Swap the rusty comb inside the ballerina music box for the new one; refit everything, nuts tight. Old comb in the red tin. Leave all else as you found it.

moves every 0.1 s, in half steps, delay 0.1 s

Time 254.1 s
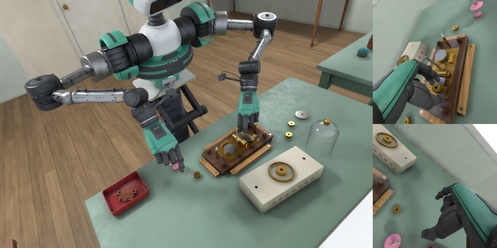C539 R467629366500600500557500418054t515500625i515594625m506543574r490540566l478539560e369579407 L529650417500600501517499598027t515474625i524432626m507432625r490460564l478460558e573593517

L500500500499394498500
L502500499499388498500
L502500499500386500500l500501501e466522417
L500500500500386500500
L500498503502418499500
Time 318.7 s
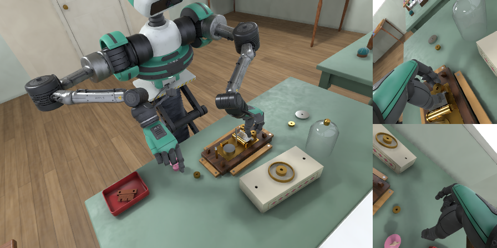C539 R467629366500600500557500418054t515500625i515594625m506543574r490540566l478539560e369579407 L537651407500600500418500443018t515472625i524438626m507439625r490459566l478461559e543586470

L502498499497606500500t502481494i499509497m499507497l501500497
L502498499499610498500r500500497l500500498e559464556
L502500499500612500500r500500497l500500498
L500498497500612500500i498509497r500500497l501500498e558472572
L500498497500610500500r500500497l501499498
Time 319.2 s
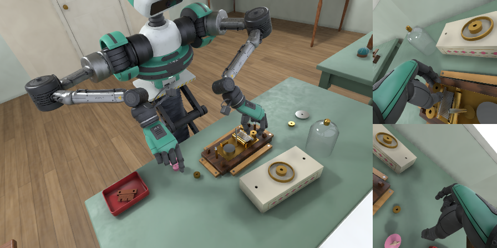C539 R467629366500600500557500418054t515500625i515594625m506543574r490540566l478539560e369579407 L537651407500600500406500535015t515470624i524438625m506440625r490459561l479460556e557578482

L500498497500610500500e549484580
L499498498500610503500r500499497l500500498
L499498498500608503500e533494567
L497500500498596501500l500500498e517488542
L497498500498582501500
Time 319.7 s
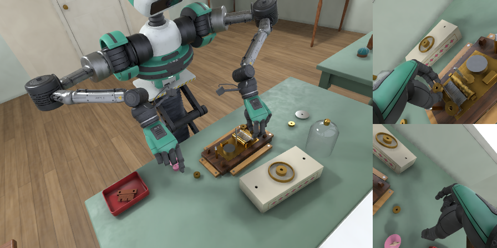C539 R467630366500600500557500418054t515500625i515594625m506543574r490540566l478539560e369579407 L537651407500600501476499597015t515469624i524438625m506440625r491459557l479460553e568574501

L497498500500574500500r499499499l500499499
L497498500500572500500
L496498498498570501500
L496498498498568501500e504560499
L497498500500576500500e499584491
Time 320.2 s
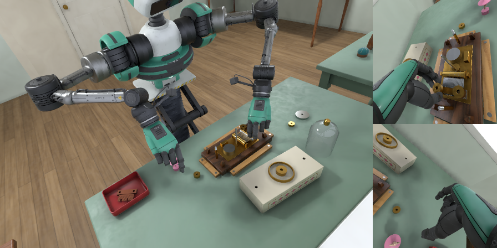C539 R467629366500600500557500418054t515500625i515594625m506543574r490540566l478539560e369579407 L537651406500600500540500592015t515470624i524438625m506440625r490458556l478459551e570576505

L498498501500590500500
L497500502500602500500
L497498502500608500500
L497498502500612500500
L497498502500612500500
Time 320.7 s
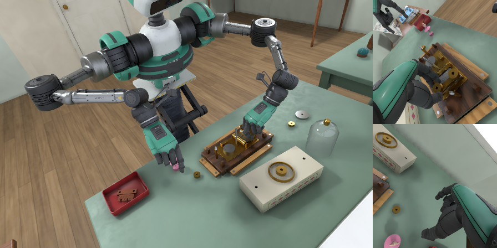C539 R467629366500600500557500418054t515500625i515594625m506543574r490540566l478539560e369579407 L537651406500600500595500530015t515470624i524438625m506440625r490458556l478459551e565592495

L495498503501592502500t501483495r500499499l500499499e430496412
L497498502502550499500
L498498504500518497500
hold
L500498503
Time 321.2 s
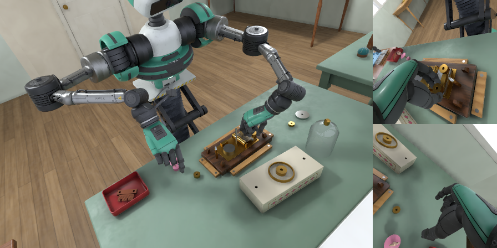C539 R467629366500600500557500418054t515500625i515594625m506543574r490540566l478539560e369579407 L536651406499600500598501478016t514471624i524439625m506441625r490457555l478458550e553593479

hold
hold
L500498503502496499500t501490497i499504499m500503499
L498498504502494499500t500499500i500501500m500501500
L498498501500492497500t500501500i500499500m500499500
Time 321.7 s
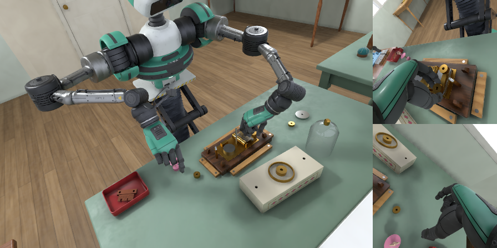C539 R467629366500600500557500418054t515500625i515594625m506543574r490540566l478539560e369579407 L536651406499600500598501479016t514471624i523438625m506441625r490457555l478458550e553593479

L498498501499488498500t500501500i500498500m500498500
L501500502499466498500t500501500i500497500m500497500
L501500502499442498500t500501500i500497500m500497500
L503500500502420499500t501502499i500497500m500497500e556494576
L503500500500404500500
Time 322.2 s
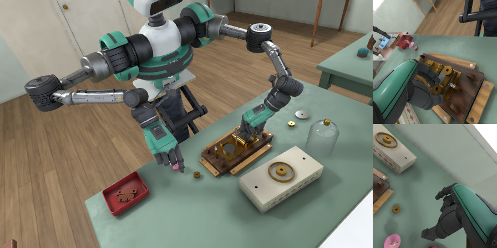C539 R467630366500600500557500418054t515500625i515594625m506543574r490540566l478539560e369579407 L536651406500600500600500510024t513475625i523435625m506437625r490457555l478458550e559594485

L503500500499396498500t501500500i500498500m500497500r500501502l500501501
L501498502497396500500t501499500m500497500l501503503e540468574
L500498500498404501500r500500505l500501504
L500498500498416501500t500499500r500501504l501501503
L500500500498422501500t500499500m501499500r500501507l501501505
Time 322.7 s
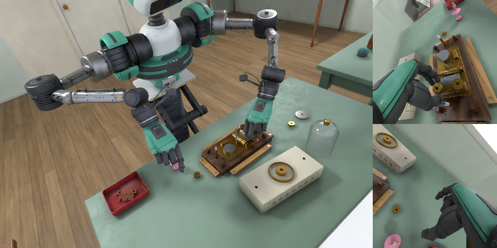C539 R467629366500600500557500418054t515500625i515594625m506543574r490540566l478539560e369579407 L536651406500600501556499583027t515475624i523433625m506433625r490458559l478460554e570587504

L500498500500424500500l501501504
L498498501500424500500r500501504l500500504
L501500502500418500500
L503500500499410498500
L502498499499402498500
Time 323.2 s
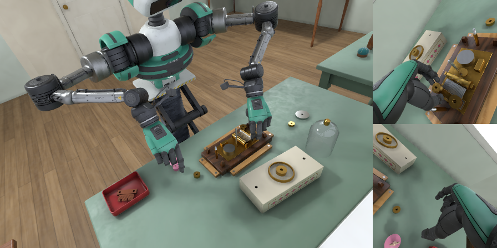C539 R467629366500600500557500418054t515500625i515594625m506543574r490540566l478539560e369579407 L537651407500600501489499599026t515474624i523433625m507433625r490460566l478461559e571580506

L502498499500396500500
L500498500500394500500e465508429
L500500500500394500500
L498500501502394499500
L500502503502394499500e443518423
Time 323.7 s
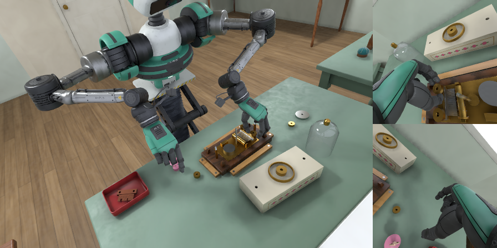C539 R467629366500600500557500418054t515500625i515594625m506543574r490540566l478539560e369579407 L537651406499600499414500552026t515474624i523433625m507433625r490460566l478461559e564583492

L500500503502394499500
L497500502503394500500e435516433
L495500503504394502500e435512439
L497500502503394500500e434500444
L497500502502414499500e445492460
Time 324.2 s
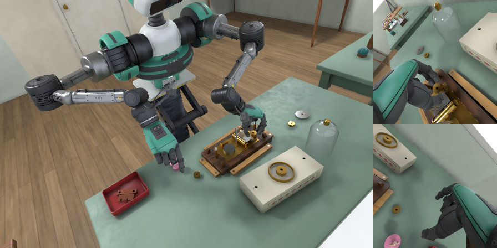C539 R467629366500600500557500418054t515500625i515594625m506543574r490540566l478539560e369579407 L537651407500600500408500460026t515474624i523433625m507433625r490460566l478461559e549587474

L498496501500454500500
hold
L501500502
hold
Lt500495500i500505500m500504500
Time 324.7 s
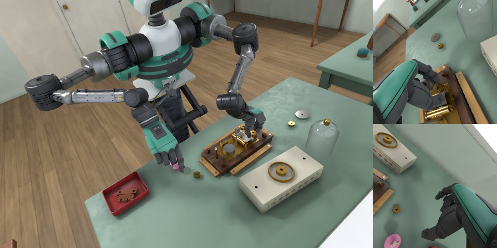C539 R467629366500600500557500418054t515500625i515594625m506543574r490540566l478539560e369579407 L536651407500600500424500435026t515474624i523433625m507433625r490460566l478461559e542586469

L500500500500502500500
L501500502500504500500t500495500i500505500m500504500
L503500500500506500500t500501500i500501500m500504500
L503500500500506500500m500504501
L500500500500504500500m500504501
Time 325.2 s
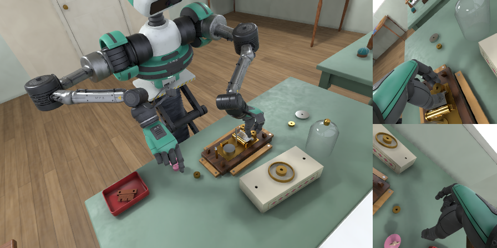C539 R467629366500600500557500418054t515500625i515594625m506543574r490540566l478539560e369579407 L537651407500600500422500437020t515473625i524437626m507438625r490460566l478461559e542586469

L500500500500524500500i500499500
L500500500500564500500t501490498i500504499m499503498l501500499e533474523
L502498499500596500500t502485496i499507498m499506496r500500497l501500497
L502498499500610500500t501485496i499508498
L502498499500612500500t501483495i498509497m500507496r500500497l501500497e560464561
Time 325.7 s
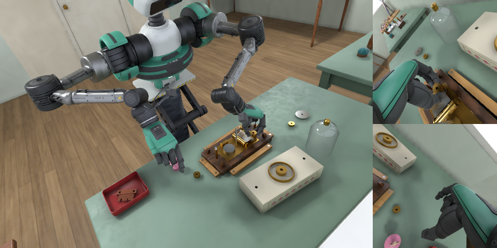C539 R467629366500600500557500418054t515500625i515594625m506543574r490540566l478539560e369579407 L537651407500600500401500483016t515470624i524438625m506441625r490460564l479461558e548582474

L502498499498610501500t502481494i498510497m500508496r500500497l501500498
L499498498498610501500t502478492i498511496m500509496l500500498e558474574
L499498498500610500500t503475491i499512496m499510496r500500497l500500498
L499498498500612500500t503473490i498514495m499511495l500500498e547488580
L499498498498612501500r500499497l500499498
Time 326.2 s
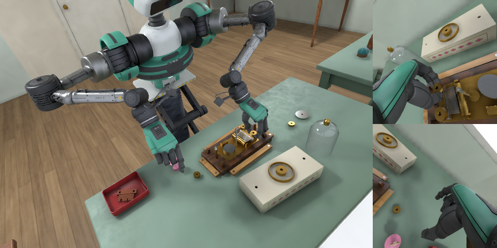C539 R467629366500600500557500418054t515500625i515594625m506543574r490540566l478539560e369579407 L537651407500600501433500574015t515470624i524438625m506441625r490460560l479461554e563575492

L497498500498604501500l500499498e527492559
L497498500498588501500e513486532
L497498500501578502500r500499499l500499499
L497498500501572502500
L497498500500570500500t502477491i498514495m500510495r499499499l500499499
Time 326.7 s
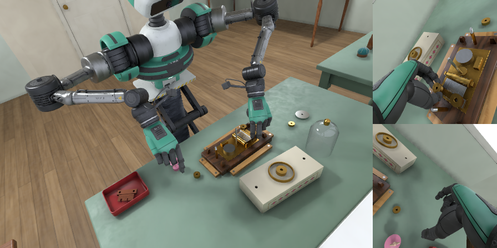C539 R467630366500600500557500418054t515500625i515594625m506543574r490540566l478539560e369580407 L537651406500600501509499600015t515469624i523438625m505441625r490459557l478459552e569573504

L497498500498568501500t503474490i498515495m500511495r499499499
L498498501500570500500e504572499
L498498501500582500500r500498499e495588486
L498498501500596500500
L497498502498604501500
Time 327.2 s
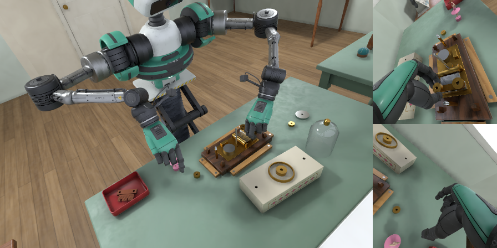C539 R467629366500600500557500418054t515500625i515594625m506543574r490540566l478539560e369579407 L537651406500600501569499572014t514469624i523438626m505441625r490457556l478458551e570586504

L497498502498610501500
L497498502500612500500e436510403
L498498504500610500500
L498496504500576500500
L498496504502534499500
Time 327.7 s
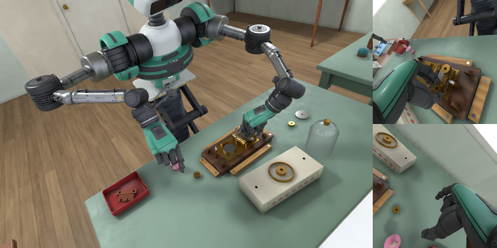C539 R467630366500600500557500418054t515500625i515594625m506543574r490540566l478539560e369579407 L536651406499600500599501486014t514470624i523438625m505441625r490457556l478458551e556593483

hold
hold
L500498503500500500500
hold
Li498514494m500509495
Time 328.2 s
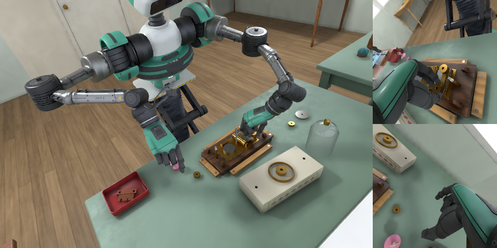C539 R467629366500600500557500418054t515500625i515594625m506543574r490540566l478539560e369579407 L536651406498600500598502478014t513470624i523439625m505442625r490457556l478458551e552594478

hold
Lt503474490i498513495m500509496
L498498501500498497500t501487496i499506498m500504498
L500496503499496496500t501500500i500500501m500500501
L500496503499494496500t500501500i500499500m500499500
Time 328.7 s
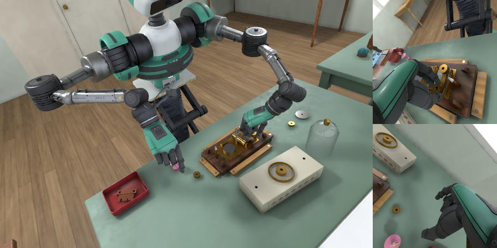C539 R467629366500600500557500418054t515500625i515594625m506543574r490540566l478539560e369579407 L536651406498600500598502479016t513471624i523439625m505441625r490457556l478458551e552594478

L500498503499492496500t500501500i500498500m500498500
L501498502500476497500t501501499i500497499m500498499
L503498500500452497500t501501500i500496500m500497500
L503500500500428500500t502502500i500496500m500494500r500501502l500501501
L503502500500408500500m501494500r500502506l501502505e559494583
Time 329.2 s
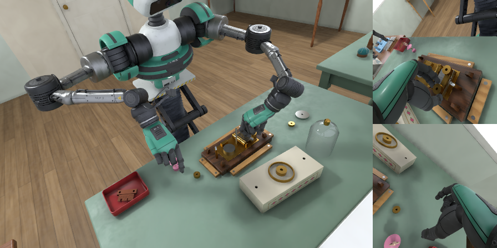C539 R467629366500600500557500418054t515500625i515594625m506543574r490540566l478539560e369579407 L536651406500600500600500504023t513474624i523435625m505438625r490457556l478458551e557594484

L503500500500398500500t501500500m501496500r500502504l500501504
L501498502499396498500t501499500r500503504l500501503
L500498500497402500500r500502504l500500502e535466566
L500498500497412500500
L500498500498420501500t500499500l501500502
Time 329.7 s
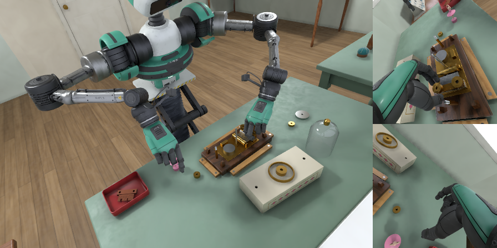C539 R467629366500600500557500418054t515500625i515594625m506543574r490540566l478539560e369579407 L537651406501600501567499574027t515475624i523433625m506433625r490461562l478460556e570589503

L500498500498422501500r500500502
L498500501500422500500l500500502
L498500501500418500500r500499501l500500502
L500498500500410500500r500499501
L502498499500402500500
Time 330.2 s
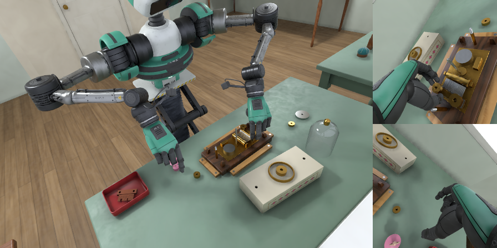C539 R467629366500600500557500418054t515500625i515594625m506543574r490540566l478539560e369579407 L537651407500600501494499600026t515474624i523433625m506433625r490460566l478460559e571582507

L502500499499398498500
L502500499499396498500
L500500500500394500500e459512424
L498498501500394500500
L498500501502394499500
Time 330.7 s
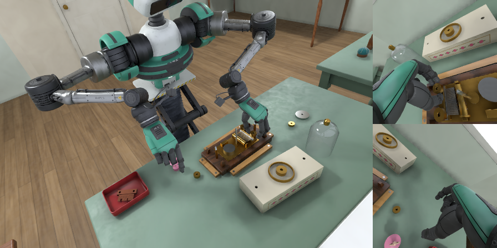C539 R467629366500600500557500418054t515500625i515594625m506543574r490540566l478539560e369579407 L537651407499600499417500556026t515474624i523433625m506433625r490460566l478460559e565585493

L500502503503394500500e440522425
L497502502503394500500e435506429
L497500502503394500500e432494435
L497498502503394500500e431492441
L497498502503404500500e438492453
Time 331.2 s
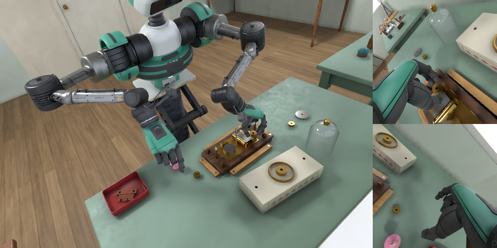C539 R467629366500600500557500418054t515500625i515594625m506543574r490540566l478539560e369579407 L537651407500600499406500466026t515474624i523433625m506433625r490460566l478460559e550588475

L498498501502442499500
L500498500500478500500
hold
hold
L501500502500504500500t500497500i501502500m500503500
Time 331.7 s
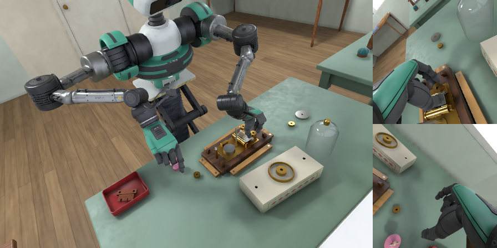C539 R467629366500600500557500418054t515500625i515594625m506543574r490540566l478539560e369579407 L537651407500600500424500434026t515474624i523433625m506433625r490460566l478460559e541587469

L501500502500506500500t500495500i501504500m500504500
L500498500500506500500i500504500m500504500
L500498500500504500500t500501500i500504500m500505500
L501500502500504500500i500505500m500504500
L501500502500512500500i500499500m500505500
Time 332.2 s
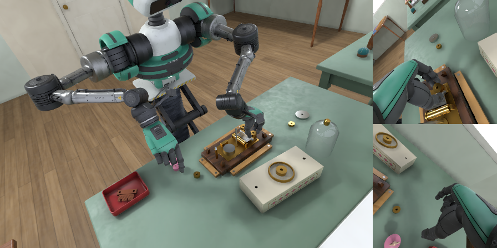C539 R467629366500600500557500418054t515500625i515594625m506543574r490540566l478539560e369579407 L537651407500600500422500438020t515473625i524437625m506438625r490460566l478460559e542587469

L500500500500548500500t501493498i499502499m500501499
L500498497500586500500t502482495i498507497m500505497r500500497l501500498e546468534
L502498499500606500500t502475492i498512496m499510495
L502498499500610500500t503473490i498514495m499512494r500500497l501500497e560462558
L502498499498612501500i498514495r500500497
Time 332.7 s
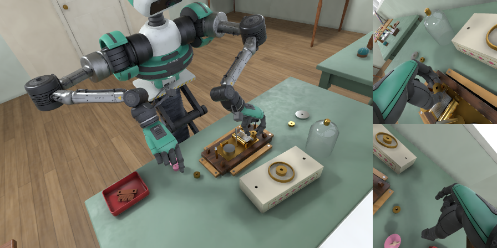C539 R467629366500600500557500418054t515500625i515594625m506543574r490540566l478539560e369579407 L537651407500600500400500495015t515470624i523438625m506441624r490460564l479460557e550582476

L502498499498612501500i498515495r500500497l500500498e559470573
L502498499500610500500t503474490m500511495r500500497l500500498
L500498497500610500500r500500497l500500498
L499498498498612501500e541492576
L499498498498610501500r500499497l500499498
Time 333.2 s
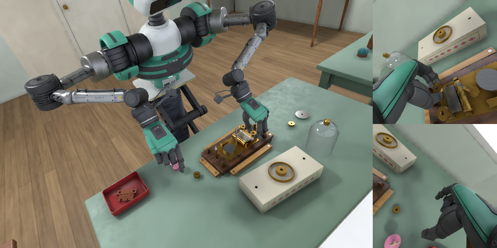C539 R467629366500600500557500418054t515500625i515594625m506543574r490540566l478539560e369579407 L537651407500600501442499582014t515469624i524438625m506442624r490460559l479460554e565576494

L497498500500596500500e517486542
L497498500500580500500
L496500501501574502500t500476491m500509495r499499499l500499498e504492512
L496498501500572503500t498477492i498514495m500508496
L496498501498570501500t497476491i498515494r500499499
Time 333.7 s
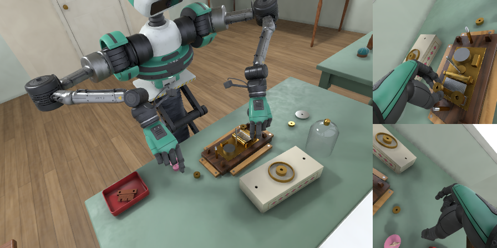C539 R467629366500600500557500418054t515500625i515594625m506543574r490540566l478539560e369579407 L537651407500600501517499599014t519469624i524437625m505442624r490459557l478459551e570574505

L496498501500568500500t496475490i497516494m500509496r500498499e506564501
L498498501500486500500e500490503
hold
hold
hold
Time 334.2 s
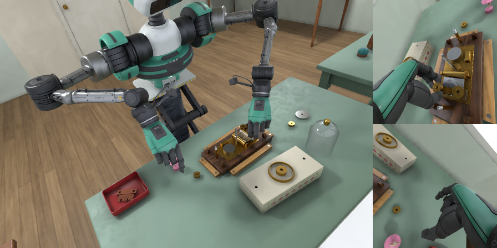C539 R467629366500600500557500418054t515500625i515594625m506543574r490540566l478539560e369579407 L537651407500600500529500596014t516468624i524438625m505441625r490457556l478458551e570576505

hold
L500498500500514500500t497481493i498513495m501509496
L500498500500528500500t496484495i498511496m501507497
L500498500500534500500t496482494i498512496
L498498501500534500500t496479492i497514495m500508496
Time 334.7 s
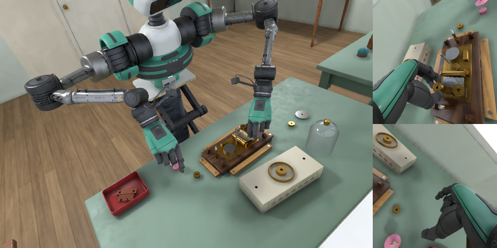C539 R467629366500600500557500418054t515500625i515594625m506543574r490540566l478539560e369579407 L537651406500600500540500592014t516469624i525438625m506442625r490457556l478458551e570577505

L498498501500522500500t497476491i497515495m500509496
L498498501500492500500t496475490i497516494
hold
Lt495475490
hold
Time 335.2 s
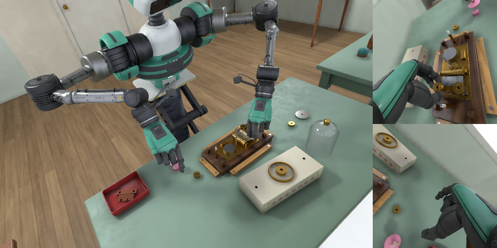C539 R467629366500600500557500418054t515500625i515594625m506543574r490540566l478539560e369579407 L537651406500600500544500590014t517469624i525438625m506442625r490457556l478458551e570579505

hold
Rt500499500
Rt500498500i502503500m500500507
Rt500494500i504507500m499508528
Rt500491499i507510499m499533545
Rt500491498i507508499m500556541
Ri502504499m501552521
